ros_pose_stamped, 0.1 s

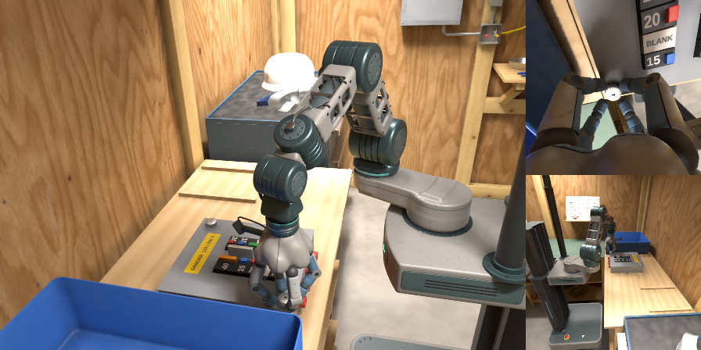R 360 315 95, 0 0 -100, -86 -51 0, 36, tips 0 -27 157, 28 0 157, 0 28 157, -27 0 157. Base. Camera 202 931 704, 26 -84 -47, -96 -26 -6
pose: {position: {x: 0.3601, y: 0.3148, z: 0.0948}, orientation: {x: -0.868, y: 0.496, z: 0.000, w: 0.000}}
gripper: {position: 0.0359}
thumb: {thumb_x: 0.0000, thumb_y: -0.0272, thumb_z: 0.1569}
index: {index_x: 0.0276, index_y: 0.0000, index_z: 0.1574}
middle: {middle_x: 0.0000, middle_y: 0.0277, middle_z: 0.1572}
ring: {ring_x: -0.0274, ring_y: 0.0000, ring_z: 0.1572}
base: {forward: 0.0000, left: 0.0000, turn_left: 0.000}

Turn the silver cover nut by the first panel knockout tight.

pose: {position: {x: 0.3604, y: 0.3152, z: 0.0947}, orientation: {x: -0.941, y: 0.338, z: 0.000, w: 0.000}}
gripper: {position: 0.0153}
thumb: {thumb_x: 0.0000, thumb_y: -0.0163, thumb_z: 0.1569}
index: {index_x: 0.0157, index_y: 0.0000, index_z: 0.1575}
middle: {middle_x: 0.0000, middle_y: 0.0165, middle_z: 0.1572}
ring: {ring_x: -0.0162, ring_y: 0.0000, ring_z: 0.1572}
